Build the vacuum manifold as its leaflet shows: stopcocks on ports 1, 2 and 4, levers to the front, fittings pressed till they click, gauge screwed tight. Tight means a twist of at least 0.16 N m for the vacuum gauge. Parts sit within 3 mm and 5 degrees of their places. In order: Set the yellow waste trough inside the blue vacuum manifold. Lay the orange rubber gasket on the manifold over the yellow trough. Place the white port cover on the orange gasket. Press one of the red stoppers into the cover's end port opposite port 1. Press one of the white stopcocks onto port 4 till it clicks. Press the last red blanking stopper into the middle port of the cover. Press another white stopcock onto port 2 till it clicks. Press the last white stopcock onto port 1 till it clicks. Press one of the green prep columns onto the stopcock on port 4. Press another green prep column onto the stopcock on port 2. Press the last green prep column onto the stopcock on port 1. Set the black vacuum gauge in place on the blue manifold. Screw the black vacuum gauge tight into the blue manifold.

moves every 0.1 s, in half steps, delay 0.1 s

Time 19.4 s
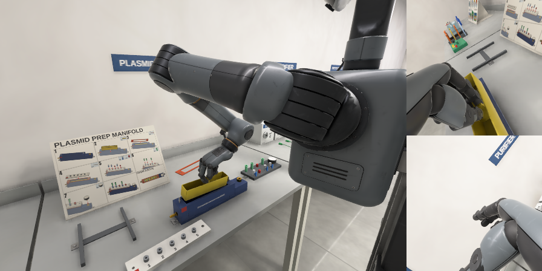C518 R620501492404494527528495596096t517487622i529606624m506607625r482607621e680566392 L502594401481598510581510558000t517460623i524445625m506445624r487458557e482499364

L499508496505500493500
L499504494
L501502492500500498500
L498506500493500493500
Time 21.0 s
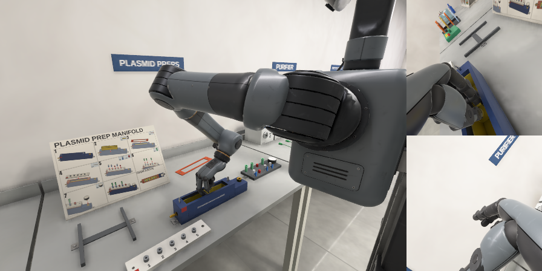C518 R620501492404494527528495596096t517487622i529606624m506607625r482607621e680566392 L500609402496600497582505557000t517460623i524445625m506445624r487458557e481509365

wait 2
Rm500493500r500499500
Rm500467495r502480501
Rm500444474r504448488
Ri500499500m500448458r505437458
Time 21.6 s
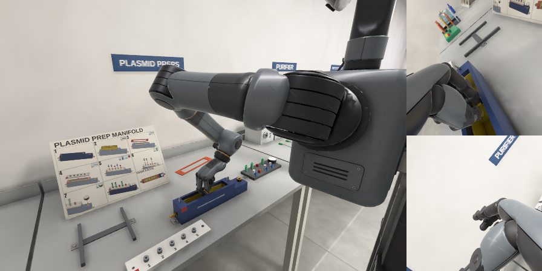C518 R620501492404494527528495596086t517487622i529606624m506573618r484583621e680566392 L500609402496600497582504557000t517460623i524445625m506445624r487458557e481509365

Rm500471461r503457448
Rm500491477r501484460
Lt503484494i499510496r500499500
Rm500499494r500500494
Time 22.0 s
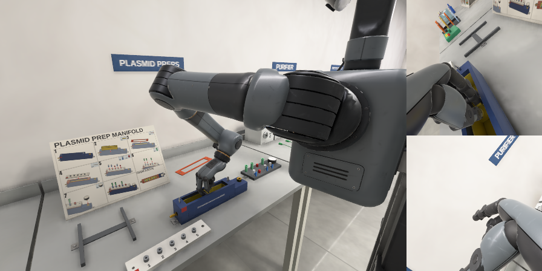C518 R620501492404494527528495596071t517487622i529605624m506544579r487540569e680566392 L500609402496600497582504557000t517460623i524445625m506445624r487458557e481509365

R498500500498498502500t500503501i499492502 Lt502488496i499508497m500506497
R498500502486494512500t500508502i499487502 L500502498t501496499i500503499m500502499
R496502501474488526500t500512501i499485498 L500500498t500501500i500499500m500499500r500501500
R491506503459480540500t500510501i499489495 L500498500t500501500i500498500
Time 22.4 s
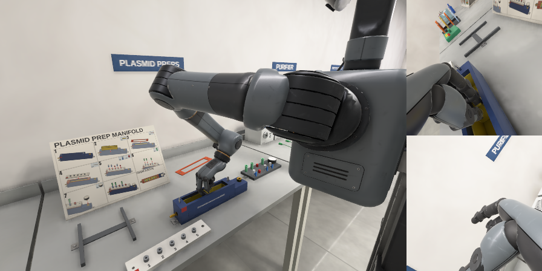C518 R620501492404487524523507597057t517494624i528592625m506544575r487540567e680565392 L500609402496600497582504557001t517462624i524444625m506445624r486457557e481509365

R488510502448476551500t500510498i499490489 L500494500t500501500i500498500m500498500
R482514501443474556500t500510492i499488486 L500476500t500502500i500498500m500498500
R474520498442472558500t500512486i499489489 L498456498t500506500i501495500m500494500r500500502
R468524497440472559500t500511486i499490494 L491448495500496500500t500506500i501494500r500501505
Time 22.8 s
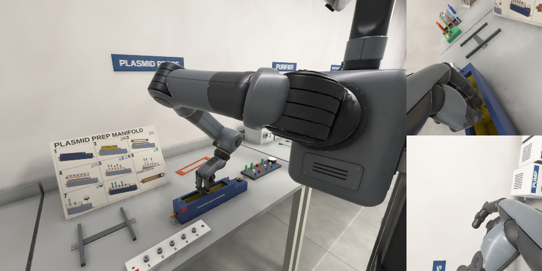C518 R616503492411457517492549587035t517509617i527576610m506544575r487540567e680565393 L500604402496600497582504557006t517464624i525441625m506441624r487458557e480506363

R466526497438472557500t500511491i499491499 L480450487500486502500t500505500r500502506
R462528496439472555500t500511496i499490500e495506495 L457454475501472504500i500498500r500501506
R458532496439472553500t500510499i500495500e493508495 L437462462503458505500r500501505
R455534493439472553500t500509500e490512496 L419470449507446507500
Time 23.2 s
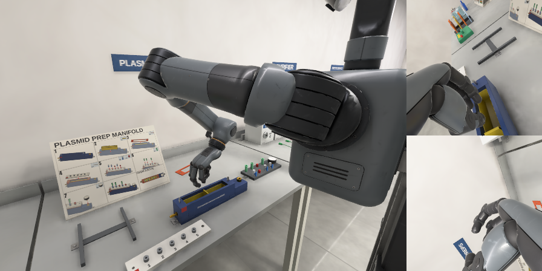C518 R609509492431432527451570551016t517522608i526566609m506544575r487540567e678567392 L492594397494600498569505572015t517469624i525437625m506437624r487460564e476500354

R453536493437470553500t501503499i500495498m500500499r500500499e486516498 L408478443507438507500r500500502
R451536492437470551500t500496500i500498500m500501500r500501500e486516500 L402486440507436507500
R449538492438468549500t500500499m500500501r500500501e484516500 L400490440509436507500
R448540494436468547500t499503500m500500501r500500501 L402496440509438505500
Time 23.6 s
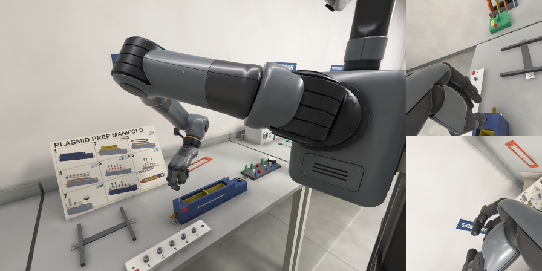C518 R599516491451427548418557504014t517523608i525563609m506544575r487541567e675571392 L471590384490599501528502596015t517469624i525437625m506437624r487460566e470499337

R448540494434466546500t500504500 L402498442509440505500
R446540494436468545500t500502499i500497499m500500499r500500499 L402500440511440506500
R444542493435466542500t501509497i499490496m500500497r500500497 L400502440511440506500e496506445
R445544491433466540500t500501500i500499500m500500499r500500499 L400504440511442506500e499506455
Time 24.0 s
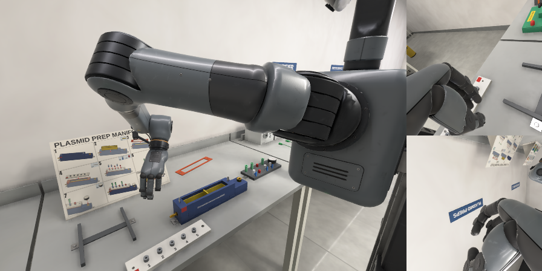C518 R588526490460441570409518462007t517529607i525560608m506544574r487540566e671575393 L449590372485599503482495598015t517469624i525437625m506437624r487460566e468500323

R444546493433466538500t500500501i500503501m500500501r500500501 L400504440511444506500
R444546495434466536500 L400506440514446504500
R442548497432466534500i500503501 L398506438514448504500
R440550497430468532500 L400508440512456504500
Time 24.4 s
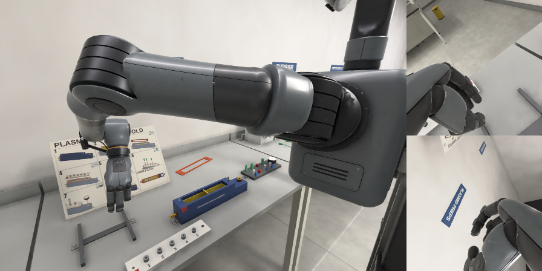C518 R575537490453468582424468444008t517529608i525563609m506544575r487540567e667578395 L426592359481598505444485582015t517469624i525437625m506437624r487460566e468504316

R438552496429468529500 L407508445510466504500
R438554498429468527500 L430508459506480503500
R437556500428470523500 L452504472
R435556500428474519500 L478502488
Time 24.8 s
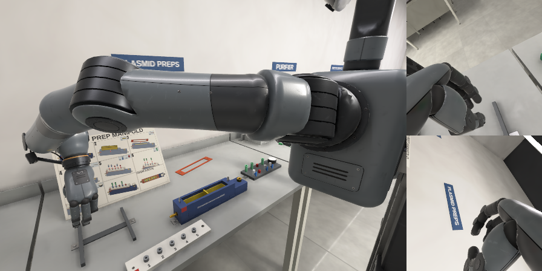C518 R561550490436501577448426458008t517529608i525563609m506544575r487540567e663581400 L410593349479598505431481570015t517469624i525437625m506437624r487460566e467510317

R433560502427474517500
R431562501427478511500
R429562501426480505500
R423566500427484499500
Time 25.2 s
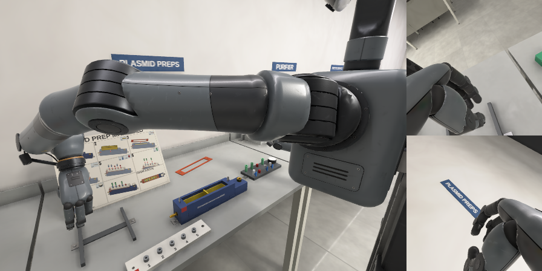C518 R545564489423532555460408497008t517529608i525563609m506544575r487540567e658583409 L409593349478597505432481571015t517469624i525437625m506437624r487460566e467510317

R421568502428488493500
R419570502431494485500
R419572502435498478500
R415572501440504468500
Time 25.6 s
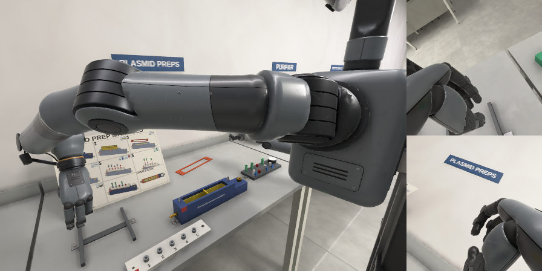C518 R527581489425560526452422540008t517529608i525563609m506544575r487540567e648585418 L409593349478597505432481571015t517469624i525437625m506437624r487460566e467510317

R413574503445508461500
R413574501453514452500
R413574501462516444500
R413572499474520435500
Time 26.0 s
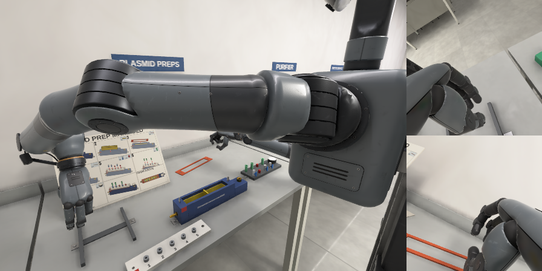C518 R509599489451587504437461567008t517529608i525563609m506544575r487540567e623587426 L410593349478597505432481571015t517469624i525437625m506437624r487460566e467510317

R417568499484522431500
R430556497494518436500
R446544498500512447500e393446534
R462542500503506468500e435456530
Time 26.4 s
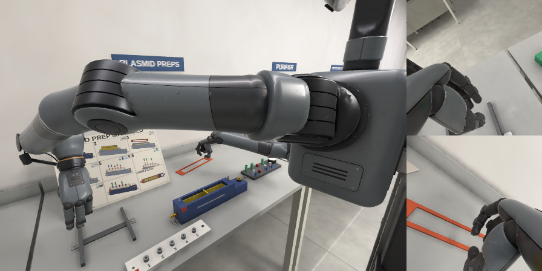C518 R495612488495600499437497578008t517529608i525563609m506544575r487540567e595578434 L409593349478597505432481571015t517469624i525437625m506437624r487460566e467510317

R473538502502502488500e464476513 L502498500
R486526500e484492501
hold
hold
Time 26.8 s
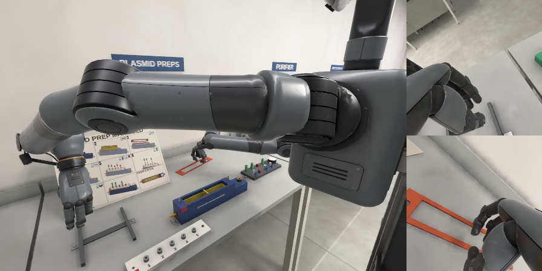C518 R491618488500600500438500578008t517529608i525563609m506544575r487540567e590575436 L409593349478597505432481571015t517469624i525437625m506437624r487460566e467510318

hold
R494514501502500502500
R490528500502498502500e497496504
R492530499e501494508
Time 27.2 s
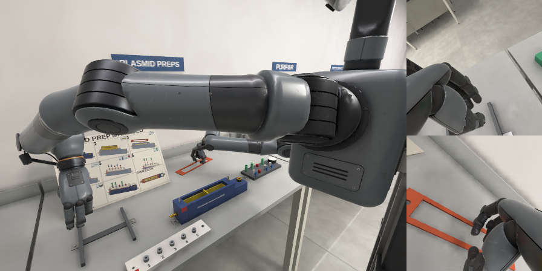C518 R490621488499600500437499578008t517529608i525563609m506544575r487540567e590575436 L409593349478597505432481571015t517469624i525437625m506437624r487460566e467510318

R500524500e505496509
R500518500e503498505
R500512500
R500508500
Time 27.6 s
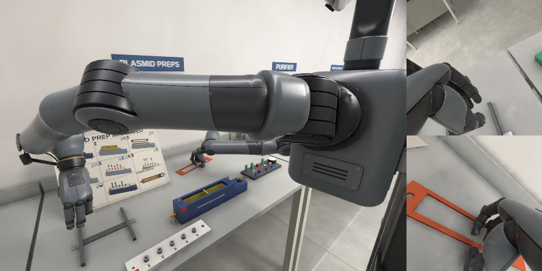C518 R490625488499600501437499578008t517529608i525563609m506544575r487540567e590574437 L409593349478597505432481571015t517469624i525437625m506437624r487460566e467510318

R500508500
hold
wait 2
Rt500505500i500495500
hold
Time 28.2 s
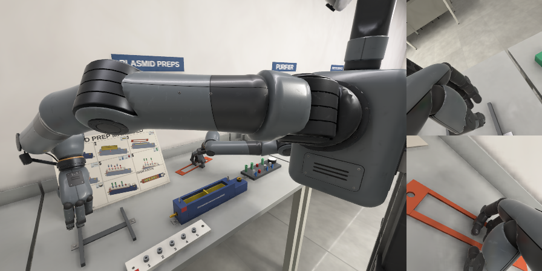C518 R490626488499600501437499578008t517529607i525563609m506544575r487540567e590574437 L409593349478597505432481571015t517469624i525437625m506437624r487460566e467510318

hold
Rt500502501i500496501
Ri500496501
Rt500502501i500496501
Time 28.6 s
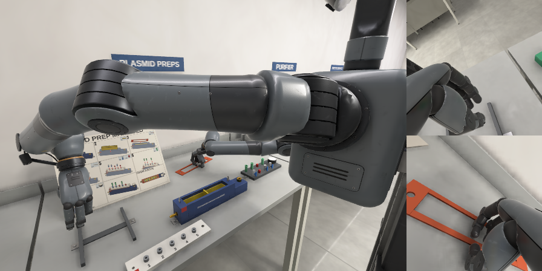C518 R489626488499600501437499578000t517534607i525557609m506544575r487540567e590574437 L409593349478597505432481571015t517469624i525437625m506437624r487460566e467510318

R502506500t500497500i500495500
Rt500499500i500499500
Rt500502499i500498498m500500498r500500498
Rt501505498i500498498m500500497r500500497
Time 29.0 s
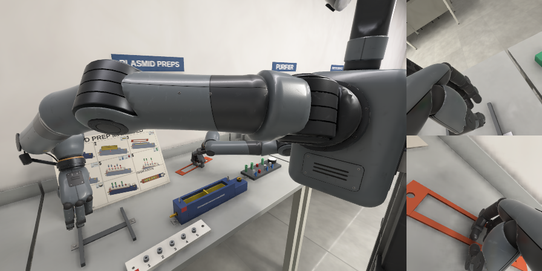C518 R489626488499600501437499578000t517533607i525554609m506544575r487540567e590574437 L409593349478597505432481571015t517469624i525437625m506437624r487460566e467510318

hold
Ri500497499m500500497r500500497
Rt500504499m500500497r500500497
hold
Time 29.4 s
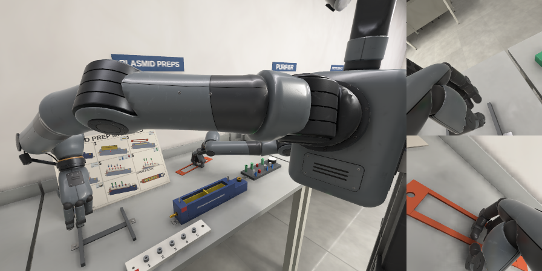C518 R490626488499600501437499578000t517534607i525554608m506544571r487540563e590574437 L409593349478597505432481571015t517469624i525437625m506437624r487460566e467510318

Rm500500497r500500497
R502494500
R502472500m500500497r500501498
R501452494500492500500
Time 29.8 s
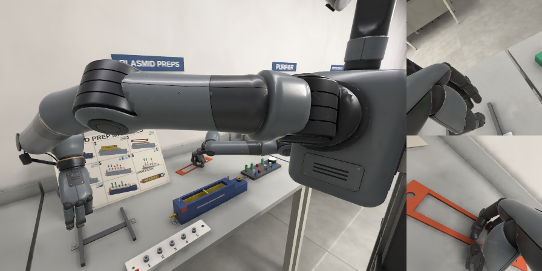C518 R490625488499600500437499578000t517535607i525555609m506544568r487540560e591574438 L409593349478598505432481571015t517469624i525437625m506437624r487460566e467510318

R501446482500478500500
R503452468500462498500i500496497m500501498r500501498
R505458456498446498500
R504464448496436497500
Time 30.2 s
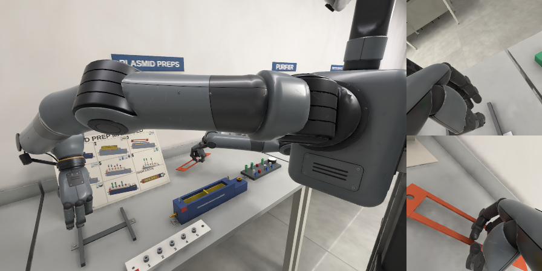C518 R490614483499600501422499563000t517535607i525555609m506545566r487542558e596574441 L409593349478598505432481571015t517469624i525437625m506437624r487460566e467510318

R502466446496432499500
R502470446496430499500
R504474446498430500500
R503476444496432499500
